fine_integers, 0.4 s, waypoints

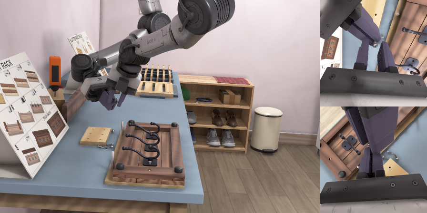R 46 26 129, -65 54 -53, 64 77 0, 3. L 29 52 152, 33 -27 -91, -94 -4 -33, 21. Base. Camera -96 1296 462, -1 -97 -25, -100 0 6
4620,2642,12944,-7399,-20323,-4076,255,2869,5224,15236,-21342,21455,-6711,2066,0,0,0

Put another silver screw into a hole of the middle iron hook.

4596,2616,12956,-7373,-20334,-4090,0,2851,5247,15260,-21424,21557,-6560,0,0,0,0
